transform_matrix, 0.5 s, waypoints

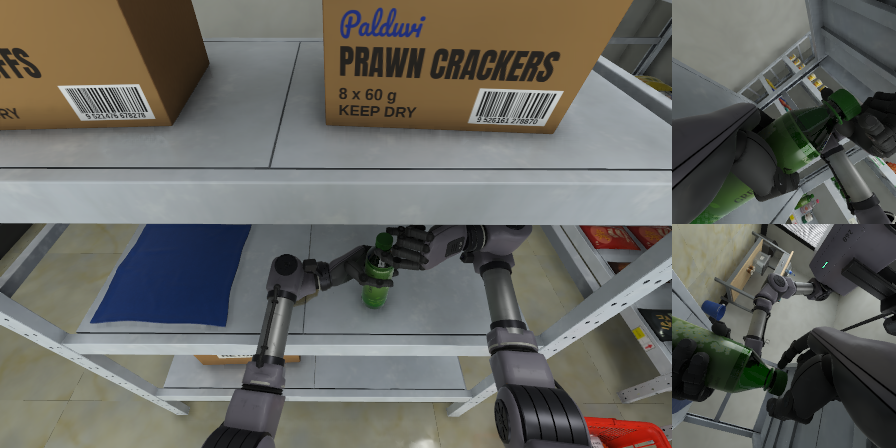R 605 -99 241, 44 89 -13, -87 46 17, 27, tips 15 17 124, 23 76 125, 5 43 74, -11 40 66, -27 37 59. L 599 -121 138, -41 -91 0, -91 41 0, 24, tips 15 -21 123, 22 -64 124, 5 -56 125, -12 -63 120, -36 -83 110. Base. Head 0 48. Camera 239 0 695, 67 0 -74, 0 -100 0
right matrix: -0.210 -0.873 0.440 0.605 -0.036 0.456 0.889 -0.099 -0.977 0.171 -0.127 0.241; gripper: 0.027; thumb: 0.015 0.017 0.124; index: 0.023 0.076 0.125; middle: 0.005 0.043 0.074; ring: -0.011 0.040 0.066; little: -0.027 0.037 0.059
left matrix: 0.003 -0.911 -0.413 0.599 -0.001 0.413 -0.911 -0.121 1.000 0.003 0.000 0.138; gripper: 0.024; thumb: 0.015 -0.021 0.123; index: 0.022 -0.064 0.124; middle: 0.005 -0.056 0.125; ring: -0.012 -0.063 0.120; little: -0.036 -0.083 0.110
base: 0.000 0.000 0.000
head: 0.001 0.837

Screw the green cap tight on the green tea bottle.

right matrix: -0.218 -0.883 0.416 0.605 -0.050 0.436 0.898 -0.098 -0.975 0.175 -0.139 0.241; gripper: 0.022; thumb: 0.015 0.022 0.124; index: 0.023 0.072 0.125; ring: -0.012 0.041 0.065
left matrix: 0.000 -0.911 -0.414 0.599 -0.002 0.414 -0.910 -0.120 1.000 0.001 -0.002 0.138; gripper: 0.009; thumb: 0.017 -0.051 0.115; index: 0.021 -0.048 0.119; middle: 0.005 -0.044 0.119; ring: -0.012 -0.058 0.118
head: 0.003 0.837
